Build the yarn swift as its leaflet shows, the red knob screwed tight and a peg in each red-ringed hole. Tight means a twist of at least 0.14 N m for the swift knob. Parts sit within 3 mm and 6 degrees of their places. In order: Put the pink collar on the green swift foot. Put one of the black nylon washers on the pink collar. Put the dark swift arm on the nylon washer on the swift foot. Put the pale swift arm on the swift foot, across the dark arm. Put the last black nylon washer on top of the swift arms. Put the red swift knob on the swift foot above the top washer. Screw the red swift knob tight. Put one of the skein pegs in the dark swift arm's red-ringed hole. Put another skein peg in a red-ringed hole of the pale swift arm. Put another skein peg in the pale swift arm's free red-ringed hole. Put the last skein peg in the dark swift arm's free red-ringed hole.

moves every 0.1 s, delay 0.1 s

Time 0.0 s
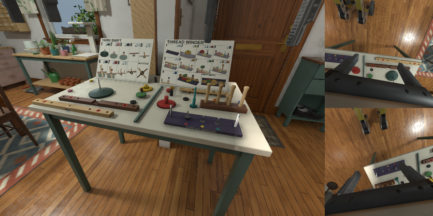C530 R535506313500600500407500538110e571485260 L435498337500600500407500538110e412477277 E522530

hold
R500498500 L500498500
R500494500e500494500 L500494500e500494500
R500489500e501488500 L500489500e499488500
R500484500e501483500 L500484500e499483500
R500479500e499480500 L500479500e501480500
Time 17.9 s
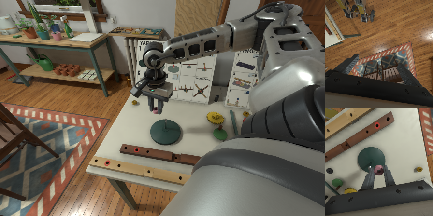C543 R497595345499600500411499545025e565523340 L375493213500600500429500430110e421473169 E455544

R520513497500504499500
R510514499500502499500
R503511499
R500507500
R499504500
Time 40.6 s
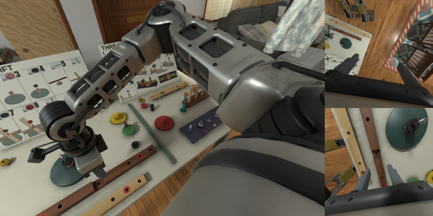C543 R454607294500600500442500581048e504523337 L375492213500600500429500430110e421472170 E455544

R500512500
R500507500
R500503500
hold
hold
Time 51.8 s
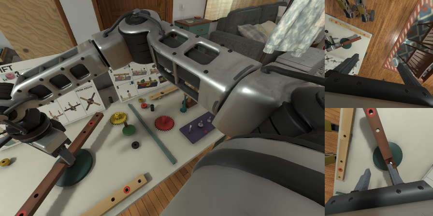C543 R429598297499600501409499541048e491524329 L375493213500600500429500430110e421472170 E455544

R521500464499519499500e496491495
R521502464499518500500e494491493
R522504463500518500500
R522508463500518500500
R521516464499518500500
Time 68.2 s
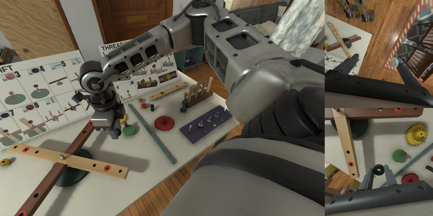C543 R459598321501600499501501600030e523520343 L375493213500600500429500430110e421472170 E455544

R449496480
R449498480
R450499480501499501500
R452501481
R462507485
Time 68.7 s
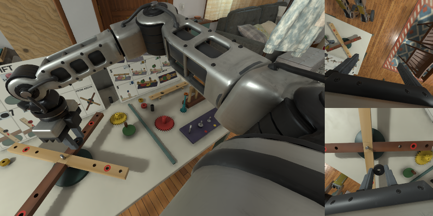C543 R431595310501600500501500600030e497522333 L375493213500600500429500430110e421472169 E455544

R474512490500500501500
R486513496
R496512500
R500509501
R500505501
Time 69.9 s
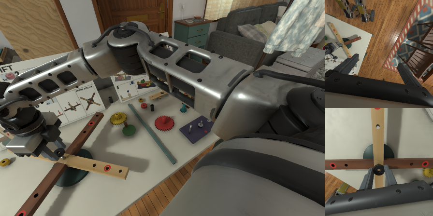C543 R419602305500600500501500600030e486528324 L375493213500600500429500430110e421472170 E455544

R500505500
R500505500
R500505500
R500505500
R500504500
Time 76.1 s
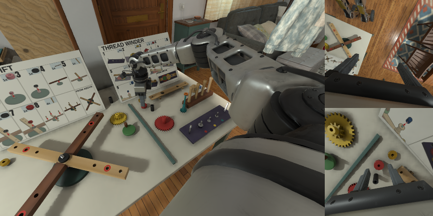C543 R477619384500600500501500600050e533537346 L375493213500600500429500430110e421472169 E455544

R499519500
R499515500
R500508500
hold
hold
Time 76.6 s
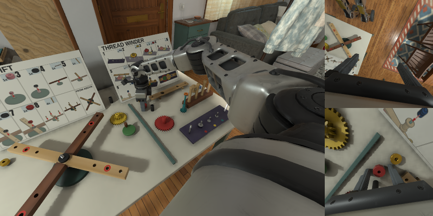C543 R477625383499600500501500600050e531541345 L375493213500600500429500430110e421472169 E455544

hold
R500500500500500500460
R500500500500500500460
R500500500500500500464
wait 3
R500490500
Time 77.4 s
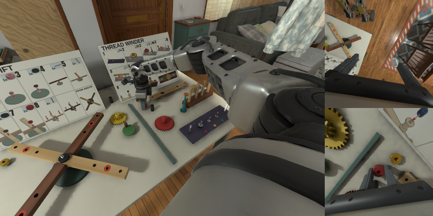C543 R477625384499600500501500600031e531541345 L375493213500600500429500430110e421472169 E455544

R500479500500499499500
R500466500500498499500
R498458498499495500500
R493454491499490500500
R486456480500486500500
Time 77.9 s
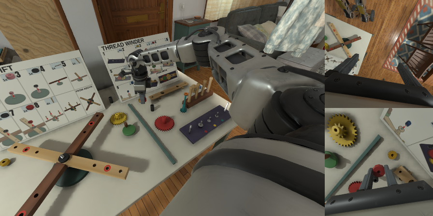C543 R476609383500600500496500600031e535532346 L375493213500600500429500430110e421473169 E455544

R478467470500484500500e496479499
R473479463500482499500e489484498
R470489460500481499500
R470494460499481500500
R472497461499481500500
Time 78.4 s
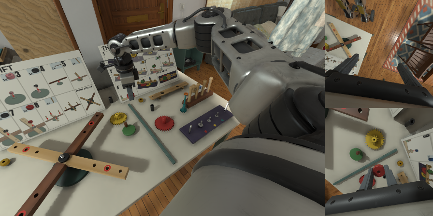C543 R465596367500600501467500594031e531525345 L375493213500600500429500430110e421472170 E455544

R473499462500481500500
R472499463500482500500
R473499463499482500500
R473499463499481500500
R472498462500481501500
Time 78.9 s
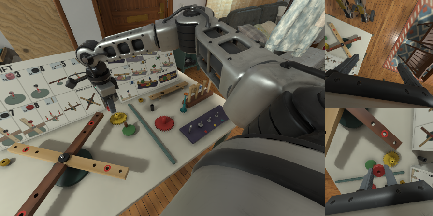C543 R449595346501600500436501577031e519524343 L375493213500600500429500430110e421472170 E455544

R472498462500481501500e471496489
R471499461500481500500
R470498459500482500500
R469499457500482500500
R468500457500483500500
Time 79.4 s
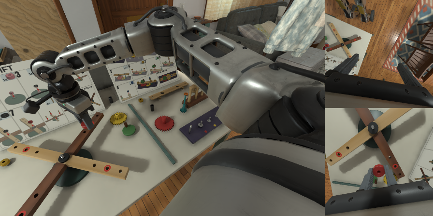C543 R433594325501600500413500550031e503524337 L375493213500600500429500430110e421472169 E455544

R470502459500485501500
R476507467500489501500
R483512477500493501500
R491513488
R498512497
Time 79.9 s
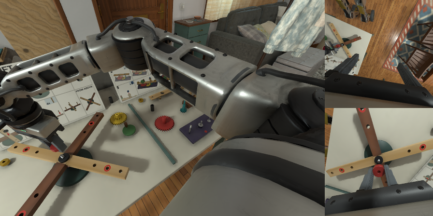C543 R419597306500600500404500527031e487527326 L375493213500600500429500430110e421472170 E455544

R500508501
R500505501
R500502500
hold
hold
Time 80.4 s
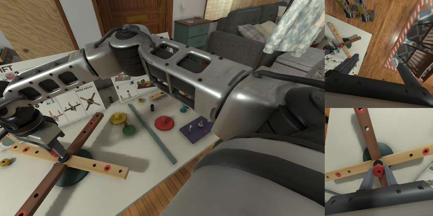C543 R419601305500600500404500527031e486530325 L375493213500600500429500430110e421473169 E455544

hold
R500500500
R501501499
R501502499
R501503500
R501504500
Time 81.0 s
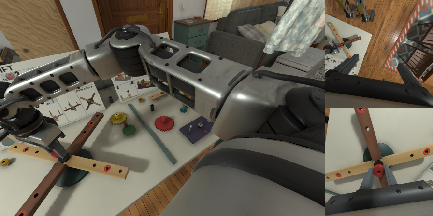C543 R419602305500600500404500527031e486530325 L375493213500600500429500430110e421473169 E455544

R501504501
R500503501500500499500
R499502500
hold
R500500498
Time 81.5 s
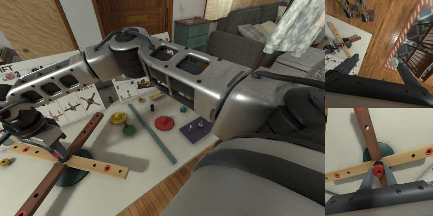C543 R419603305501600500404501527031e486531325 L375493213500600500429500430110e421473169 E455544

hold
R501500500
hold
R500500502
R500502501
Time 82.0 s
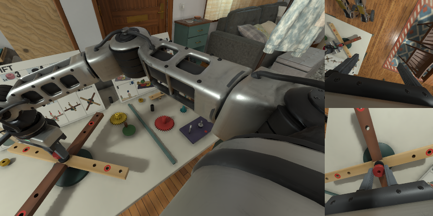C543 R419603305500600500404500527031e486531325 L375493213500600500429500430110e421473169 E455544

R500504500
R500506499
R500508500
R500505500
hold
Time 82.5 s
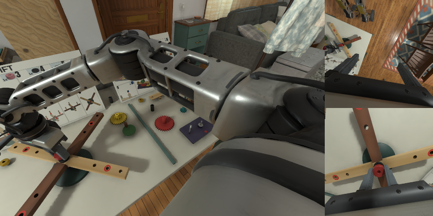C543 R419605305500600500404500527031e486532324 L375493213500600500429500430110e421472169 E455544

hold
R501502500500523500500
R501502500500546500500
R501502500500555500500e499496499
R501502500500556500500
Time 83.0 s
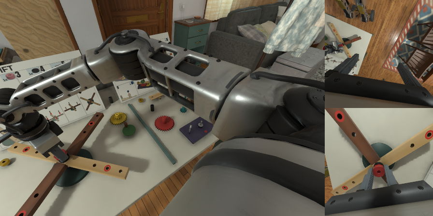C543 R419605305500600500431500572031e486531325 L375493213500600500429500430110e421473170 E455544

R501502500500556500500
R501502500500556500500
R501502500500556500500
R501502500500556500500
R501502500500556500500e498494498
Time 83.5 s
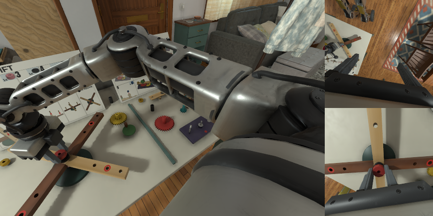C543 R419605305500600500517500599031e485530324 L375493213500600500429500430110e421473169 E455544

R501502500500557500500
R501502500500557500500
R501502500500556500500
R501502500500556500500
R501502500500556500500
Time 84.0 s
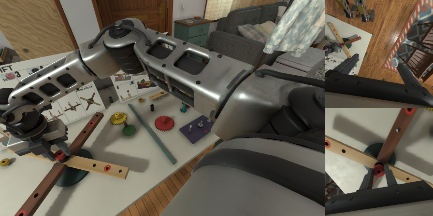C543 R419605305500600500594500535031e485527323 L375493213500600500429500430110e421472170 E455544

R500502500500556500500
R500502500500556500500
R500502500500556500500e498492496
R500502500500553500500
R500502500500533500500
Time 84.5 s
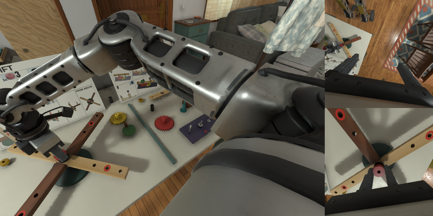C543 R419605305500600500572500430031e483523322 L375493213500600500429500430110e421472170 E455544

R500502500500512500500
hold
R500502500500501500500
hold
R500500500500500500500
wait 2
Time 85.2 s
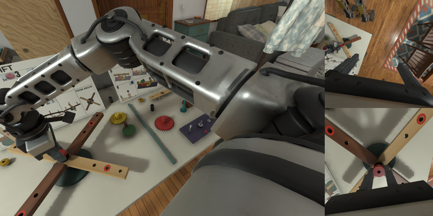C543 R419605305500600500564500423031e483523321 L375493213500600500429500430110e421472170 E455544

hold
R500500500500500500514
R500500500500500500512
hold
hold
R500500500500498500500
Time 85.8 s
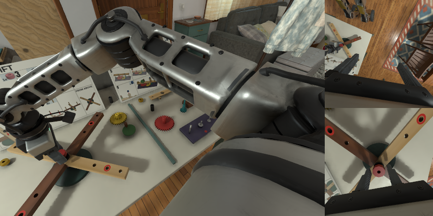C543 R419605305500600500564500423045e483523321 L375493213500600500429500430110e421472170 E455544

R500501500500482500500
R500502500500461500500
R500501500500450500500
R500500500500447500500
R500500500500446500500
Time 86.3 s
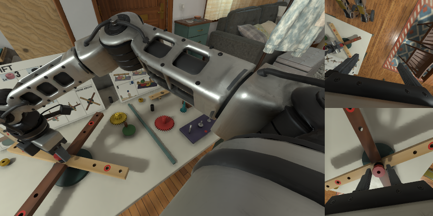C543 R419606305500600500596500471043e484525322 L375493213500600500429500430110e421472170 E455544

R500500500500446500500
R500500500500446500500
R500500500500446500500
R500501500500446500500
R500500500500447500500
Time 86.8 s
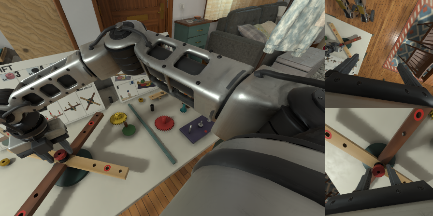C543 R419606305500600500568500573043e485528324 L375493213500600500429500430110e421472170 E455544

R500500500500447500500
R500500500500446500500
R500500500500446500500
R500500500500446500500
R500500500500446500500
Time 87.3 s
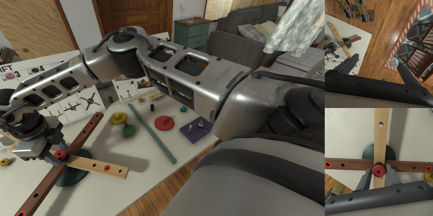C543 R419606305500600500484500599043e485530324 L375493213500600500429500430110e421472170 E455544

R500500500500447500500e500500500
R501501500500447500500
R500500500500446500500
R500500500500446500500
R500500500500446500500
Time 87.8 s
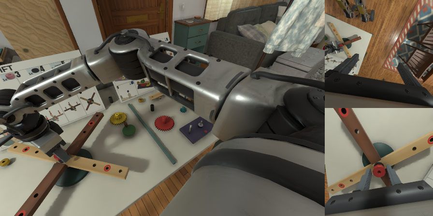C543 R419606305500600500408500539043e486531325 L375493213500600500429500430110e421472170 E455544

R500500500500446500500
R500500500500446500500
R500500500500447499500
R500500500500447499500
R500500500500446500500
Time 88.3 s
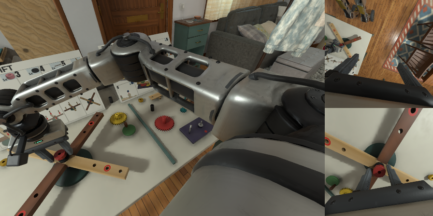C543 R419606305500600500424501435043e486533325 L375493213500600500429500430110e421472170 E455544

R500500500500446500500
R500500500500446500500
R499500500500448500500
R500500500500465500500
R500500500500486500500
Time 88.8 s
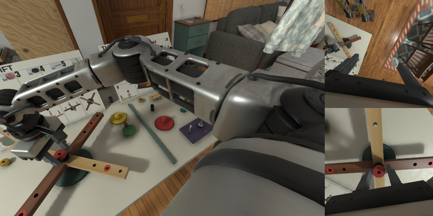C543 R419606305500600500504500400043e486535325 L375493213500600500429500430110e421472170 E455544

R500500500500497500500
hold
R500500500
R500500500500500500460
R500500500500500500460
R500500500500500500460
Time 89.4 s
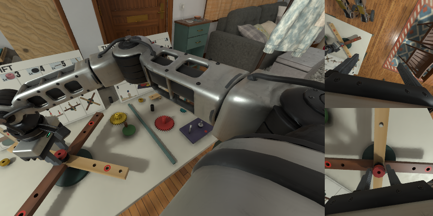C543 R419606305500600500507500400032e486535325 L375493213500600500429500430110e421472170 E455544

hold
R500500500500509500500
R500500500500530500500e498497499
R500500500500546500500 Le503498502
R500500500500552500500
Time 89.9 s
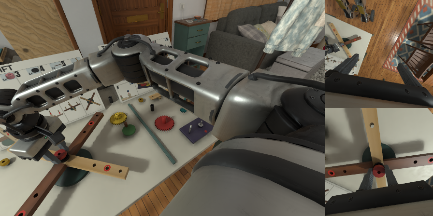C543 R419606305500600500468500405032e486533325 L375493213500600500429500430110e422472170 E455544

R500500500500554500500
R500500500500554500500
R500500500500554500500
R500500500500554500500
R500500500500554500500e499496500
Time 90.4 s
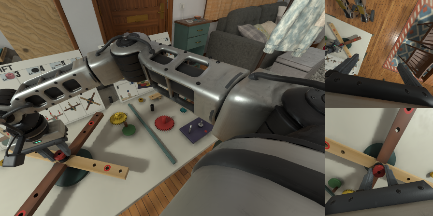C543 R419606305500600500406500467032e486533325 L375492213500600500429500430110e422472170 E455544

R501500500500554500500
R501500500500553500500
R501500500500553500500
R501500500500554500500
R501500500500554500500
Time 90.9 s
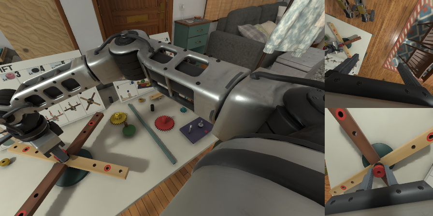C543 R419606305500600500428500570032e486532324 L375493213500600500429500430110e422472170 E455544

R501500500500554500500e499495499
R501500500500554500500
R501500500500554500500
R501500500500554500500
R501500500500553499500
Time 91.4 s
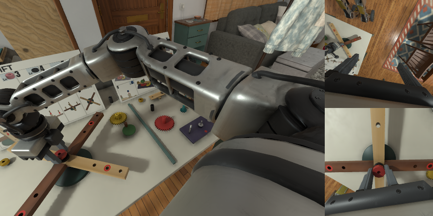C543 R419606305500600500521500598032e485530324 L375492213500600500429500430110e422472170 E455544

R501500500500553499500
R501500500500554500500e498493498
R501500500500554500500
R501500500500554500500
R501500499500554500500
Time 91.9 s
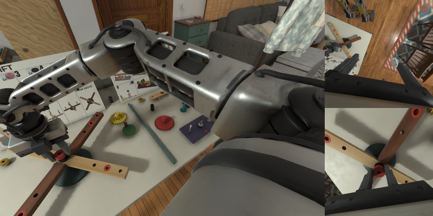C543 R419606305499600500590501544032e485527323 L375492213500600500429500430110e422472170 E455544

R501500499500554500500
R501500499499554500500
R501500499499553500500
R500500499500553500500
R500500500500546500500
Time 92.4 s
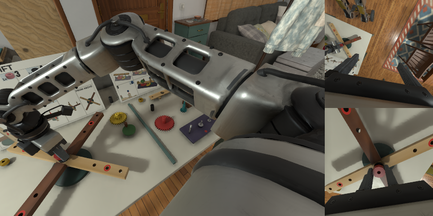C543 R419606305499600500585501447032e484525323 L375492213500600500429500430110e422472170 E455544

R500500500500525500500
hold
R500500500500501500500
hold
hold
R500500500500500500514
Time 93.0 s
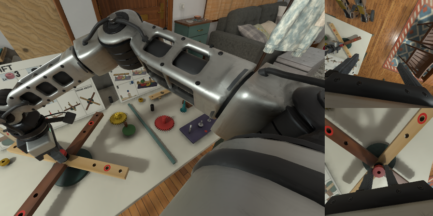C543 R419606305500600500564500423032e484524322 L375492213500600500429500430110e422472170 E455544

R500500500500500500511
hold
hold
R500500500500491500500
R500500500500471500500
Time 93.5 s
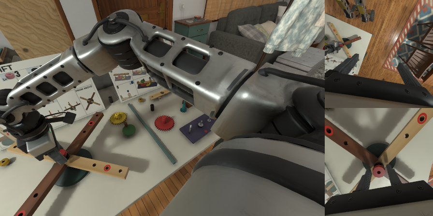C543 R419606305500600500565500424043e484524322 L375492213500600500429500430110e422472170 E455544

R500500500500454500500
R500500500500447500500
R500501500500446500500
R500500500500446500500
R500500500500446500500
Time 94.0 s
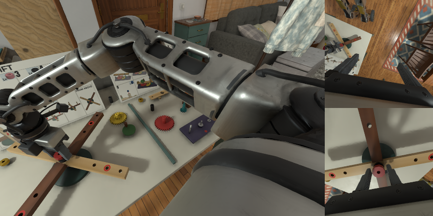C543 R419606305500600500600500491043e485526323 L375492213500600500429500430110e422472170 E455544

R500500500500447500500
R500500500500447500500e500501500
R500500500500446500500
R500500500500446500500
R500500500500446500500
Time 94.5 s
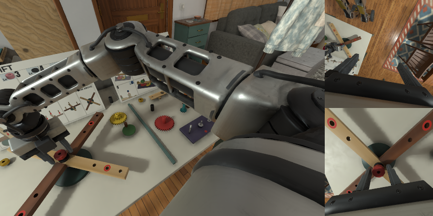C543 R419606305500600500561500580043e485528324 L375492213500600500429500430110e422472170 E455544

R500500500500446500500
R500500500500447500500
R500500500500447500500
R500500500500446500500
R500500500500446500500
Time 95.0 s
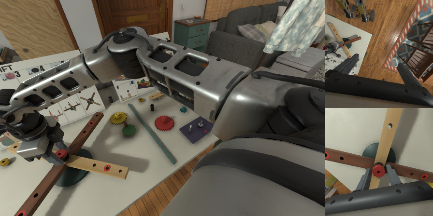C543 R419606305500600500456500590043e485531324 L375492213500600500429500430110e422472170 E455544

R500501500500446500500
R500501500500446500500
R500500500500446500500
R500499500500447500500
R500500500500447500500
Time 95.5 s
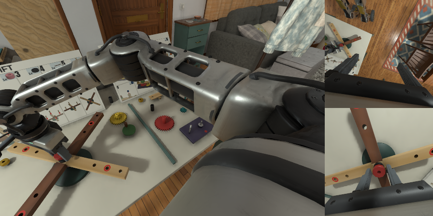C543 R419606305500600500402500520043e486533325 L375493213500600500429500430110e422472170 E455544

R500500500500446500500e499498500
R500500500500446499500
R500500500500446500500
R500501500500446500500
R500500500500447500500
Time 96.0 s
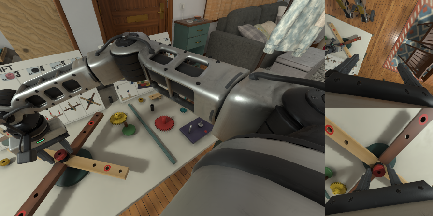C543 R419606305500600500439500421043e486533325 L375493213500600500429500430110e422472170 E455544

R500500500500447500500
R500500500500455500500
R500500500500475500500
hold
hold
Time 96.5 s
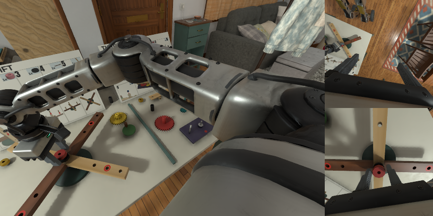C543 R419606305500600500506500400043e486534325 L375493213500600500429500430110e422472170 E455544

R500500500500500500460
R500500500500500500460
R500500500500500500490
R500500500500500500490
R500500500500502500490
R500500500500518500500
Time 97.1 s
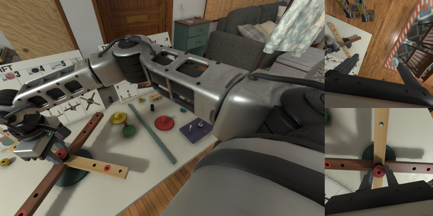C543 R419606305500600500506500400033e486534325 L375493213500600500429500430110e422472170 E455544

R500500500500539500500
R500500500500551500500
R500500500500554500500
R500500500500554500500
R500500500500554500500e498494499
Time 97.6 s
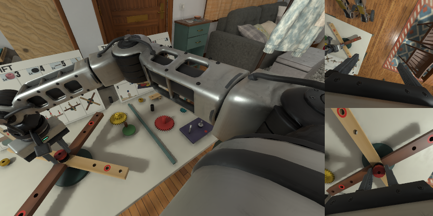C543 R419606305500600500433500425033e486534325 L375493213500600500429500430110e422472170 E455544

R500500500500554500500
R500500500500554500500
R501500501500553500500
R501500501500553500500
R501500500500554500500
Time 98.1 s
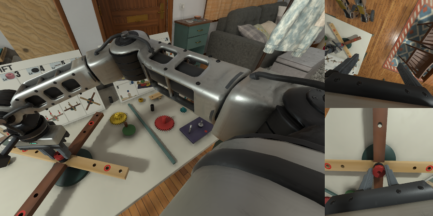C543 R419606305500600500401500516033e486532325 L375493213500600500429500430110e422472170 E455544

R501500500500554500500
R501500500500554500500
R501500500500554500500
R501500500500554500500
R501500500500554500500
